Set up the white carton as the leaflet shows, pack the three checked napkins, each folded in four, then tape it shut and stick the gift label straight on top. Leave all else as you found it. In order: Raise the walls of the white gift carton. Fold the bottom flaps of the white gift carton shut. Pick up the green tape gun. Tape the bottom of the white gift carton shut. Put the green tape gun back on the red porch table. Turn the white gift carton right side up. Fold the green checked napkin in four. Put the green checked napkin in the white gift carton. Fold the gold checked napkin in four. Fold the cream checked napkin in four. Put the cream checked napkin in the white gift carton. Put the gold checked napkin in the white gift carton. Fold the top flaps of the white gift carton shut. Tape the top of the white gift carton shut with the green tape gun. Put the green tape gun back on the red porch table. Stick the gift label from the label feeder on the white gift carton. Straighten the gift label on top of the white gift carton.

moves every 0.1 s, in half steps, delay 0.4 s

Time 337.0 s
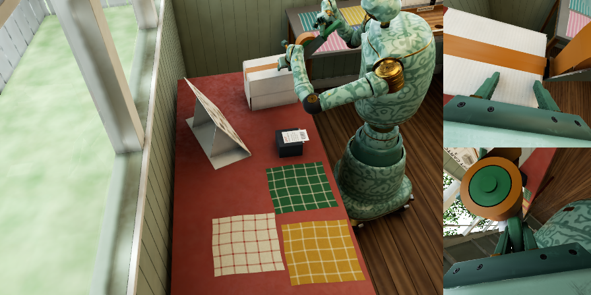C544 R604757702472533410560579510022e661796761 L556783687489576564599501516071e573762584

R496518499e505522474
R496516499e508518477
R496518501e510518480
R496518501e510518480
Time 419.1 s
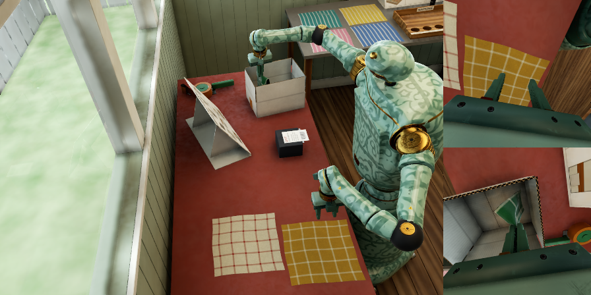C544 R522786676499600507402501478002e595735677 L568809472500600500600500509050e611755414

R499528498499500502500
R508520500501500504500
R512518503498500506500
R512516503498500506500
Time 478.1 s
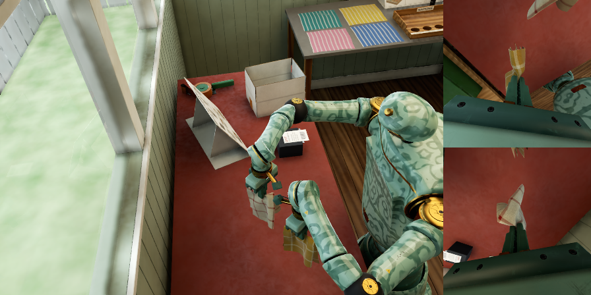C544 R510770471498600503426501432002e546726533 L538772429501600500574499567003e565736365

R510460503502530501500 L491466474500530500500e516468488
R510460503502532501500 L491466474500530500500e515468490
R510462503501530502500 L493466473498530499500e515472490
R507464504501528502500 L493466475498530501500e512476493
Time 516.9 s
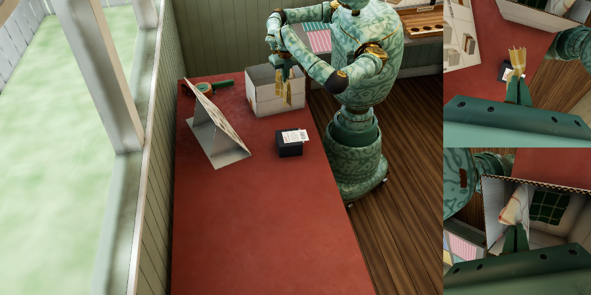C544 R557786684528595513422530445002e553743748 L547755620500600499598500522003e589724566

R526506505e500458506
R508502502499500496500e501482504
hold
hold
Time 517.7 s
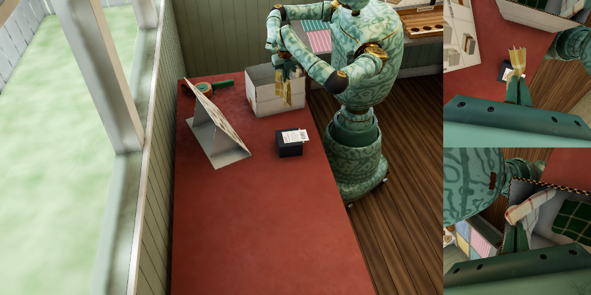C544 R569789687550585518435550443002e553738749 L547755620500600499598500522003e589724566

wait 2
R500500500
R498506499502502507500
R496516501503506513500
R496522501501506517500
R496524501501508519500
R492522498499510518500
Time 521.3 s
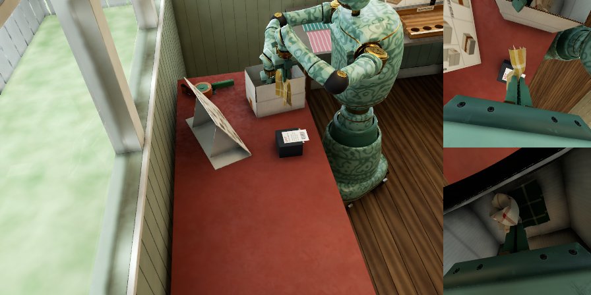C544 R540814679512599510401512498002e553748743 L547755620500600499598500522003e589724566

R484520499500502506500
R484520499500502508500
R484518498500502508500
R484520498500502506500
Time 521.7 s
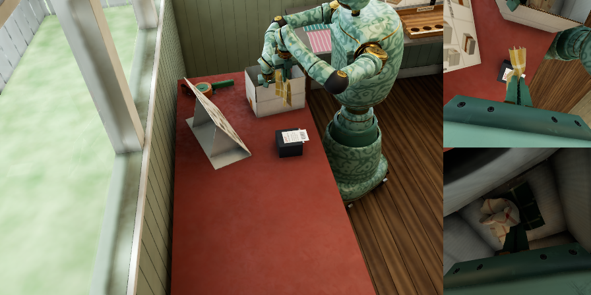C544 R536819679508599509400508502002e553751742 L547755620500600499598500522003e589724566

R484520499498502506500
R490510499
hold
hold
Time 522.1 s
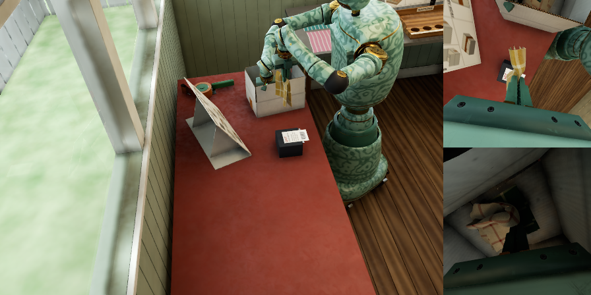C544 R532823678503599510400503503002e554754740 L547755620500600499598500522003e589724566

hold
hold
hold
hold
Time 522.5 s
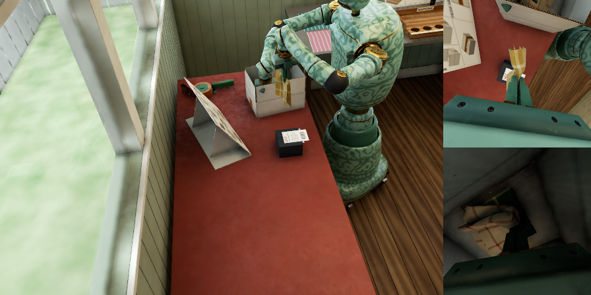C544 R530826678501600509400501504002e554756740 L547755620500600499598500522003e589724566

R496500501500496508510
R492500500498494514520
R492498498498492516500
R492496498497490518503
R494488498498490514500
R494478498499488512503
R493474496499486510500
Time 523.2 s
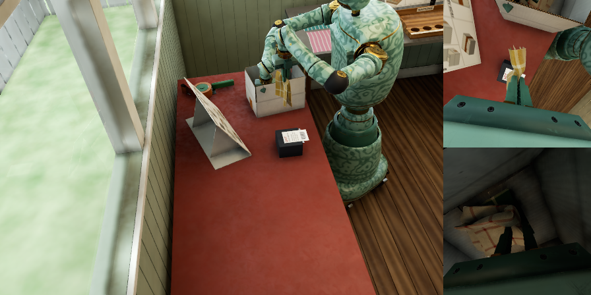C544 R529826678496600508400495502022e554756741 L547755620500600499598500522003e589724566

R495474496500486508500
R504476499501482502500
R514480502505476495496
R519482505507474491500
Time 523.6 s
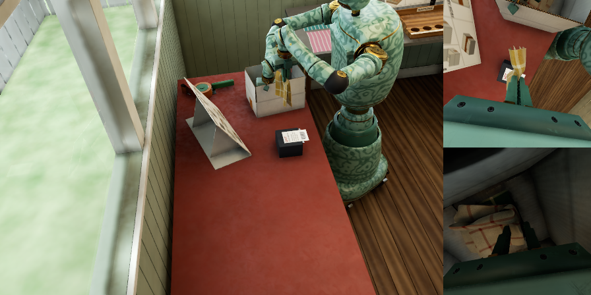C544 R527824677484599506401484494028e554755743 L547755620500600499598500522003e589724566

R521480506505474491500
R519480505505474491500
R520482504507474490496
R522482504507474490500
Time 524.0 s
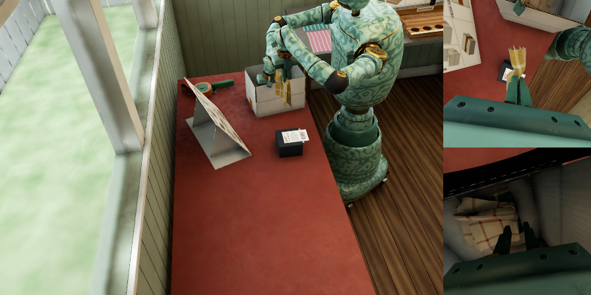C544 R528819677481598505404483479024e554752745 L547755620500600499598500522003e589724566

R521482506505476491497
R519486507502474492500
R518492509502472494500
R516494511502472494500
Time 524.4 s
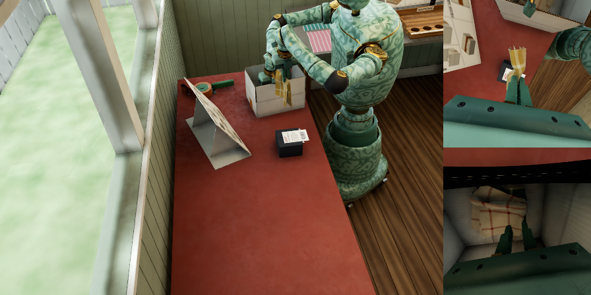C544 R532815678487599506409491459020e553750746 L547755620500600499598500522003e589724566

R516494509500472494495
R518492509500472494500
R518492511500472494500
R516492509500472494500
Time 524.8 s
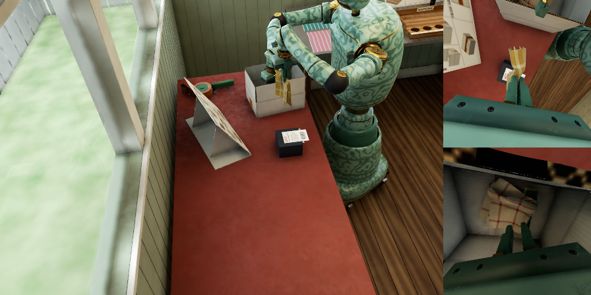C544 R536812680492599506419497441017e553749748 L547755620500600499598500522003e589724566

R518494509500470494497
R518494511499470496500
R516494509499472496500
R515496506501472496500
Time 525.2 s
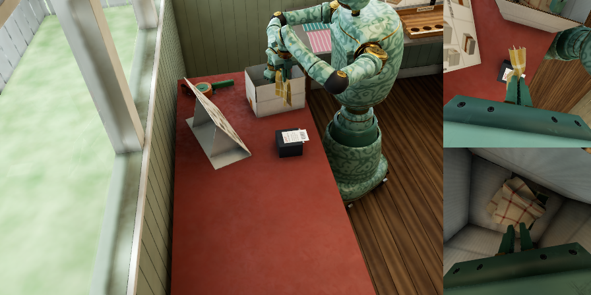C544 R540810682495600504434500425012e554750751 L547755620500600499598500522003e589724566

R513502504501470496500
R513504504501470496500
R513502504501472496503
R512502503501472496503
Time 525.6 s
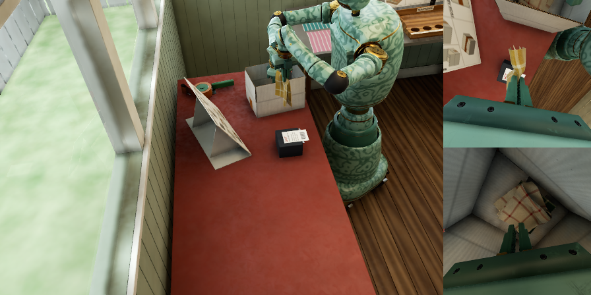C544 R543809684498600503453502412009e554751754 L547755620500600499598500522003e589724566

R512504501501470496495
R513504504501470496500
R513502504501470496495
R512502503501470496500
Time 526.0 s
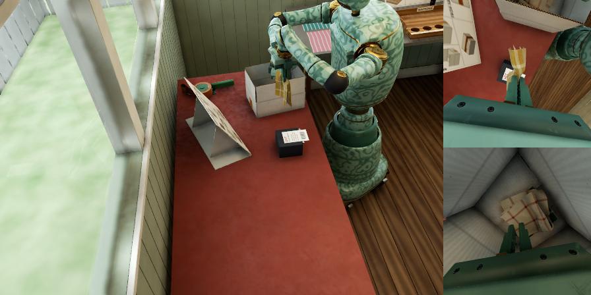C544 R546809685500600503474503403011e555752755 L547755620500600499598500522003e589724566

R512504503501470496500
R513504504501470498500
R512502501501474498500
R508500502501484498500
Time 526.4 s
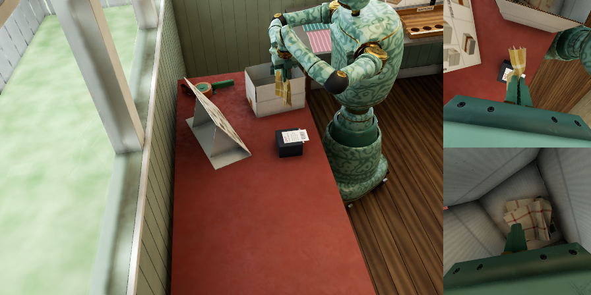C544 R548810686502600505497505400000e555754755 L547755620500600499598500522003e589724566

hold
hold
hold
hold
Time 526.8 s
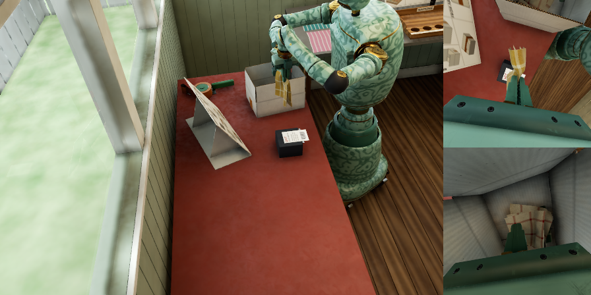C544 R551811686503600506520505402000e555756755 L547755620500600499598500522003e589724566

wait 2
R506514500
R511530499502500499500
R512536501
R512534501504498499500e507530496
R514534502e508528494
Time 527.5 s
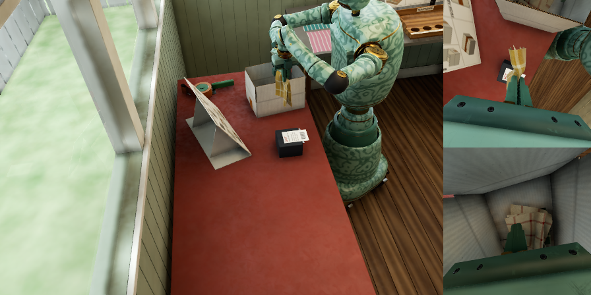C544 R551811686504600506522505403000e555756755 L547755620500600499598500522003e589724566

R515534500502500499500e506524493
R515534500502500499500
R512534501504500499500
R512534501
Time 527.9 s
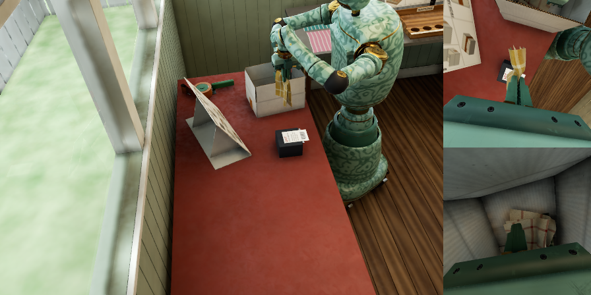C544 R554818686505600508522507403000e556762754 L547755620500600499598500522003e589724566

R512532501502500499500
R508518500
hold
hold
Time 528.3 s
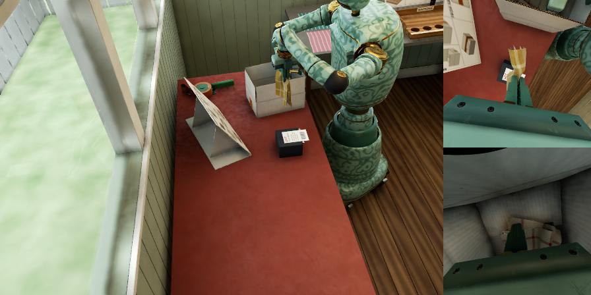C544 R556826686506599511523509403000e558767753 L547755620500600499598500522003e589724566

hold
hold
hold
hold
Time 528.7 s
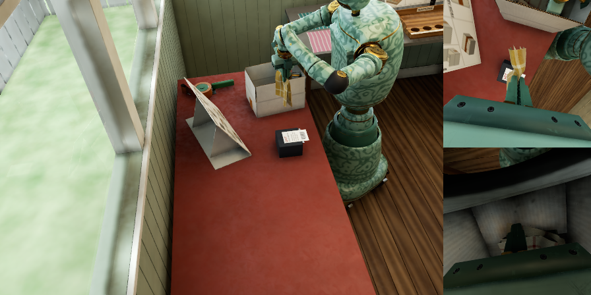C544 R558831686507599512523510403000e559770752 L547755620500600499598500522003e589724566

R500500500
R500504500
R502504501
hold
R499500502
R500502500
hold
R502500501
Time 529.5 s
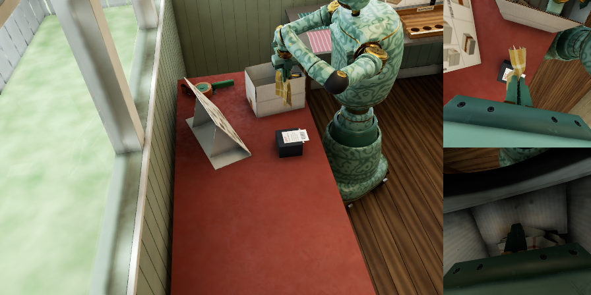C544 R558831686507599512523510403000e559770752 L547755620500600499598500522003e589724566

R501500504
R500502508
R499502510
R499500510
R499500510
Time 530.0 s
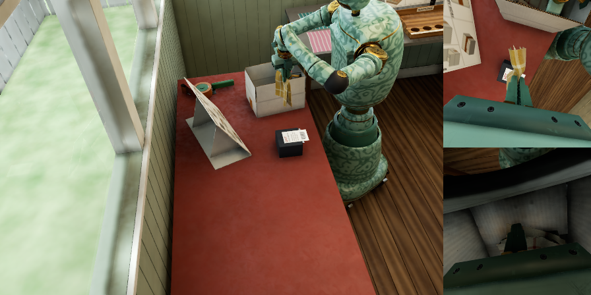C544 R558832686507599512523510403000e559770752 L547755620500600499598500522003e589724566

R497500510
R497500510
R499500512
R499500512
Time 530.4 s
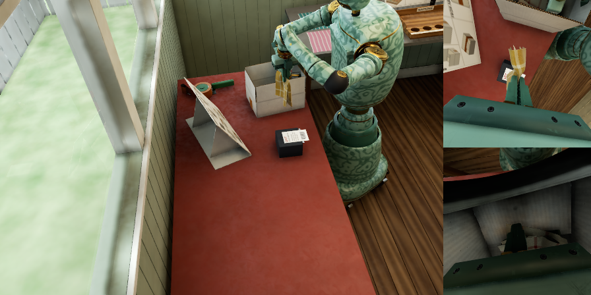C544 R558832688507599512523510403000e559770754 L547755620500600499598500522003e589724566

R499500510
R499500510
R499500510
R500500508
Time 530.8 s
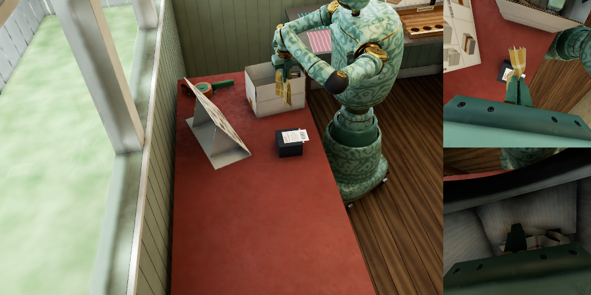C544 R557832690507599512523510403000e560770756 L547755620500600499598500522003e589724566

hold
hold
hold
hold
